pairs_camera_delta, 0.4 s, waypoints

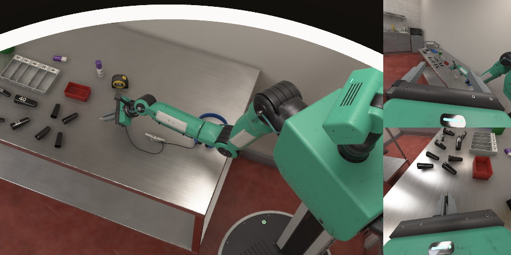R -352 -41 1972, -83 23 51, -1 -92 40, 7. L -13 355 1086, -51 -68 53, 86 -44 26, 110. Camera 1750, 3 -50 -86

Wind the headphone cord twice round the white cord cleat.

R: position x=+60 y=-68 z=+42 rotation rx=-1.9 ry=+0.5 rz=-4.0 grip=-7 | L: position x=+0 y=+1 z=+0 rotation rx=+0.0 ry=+0.0 rz=+0.0
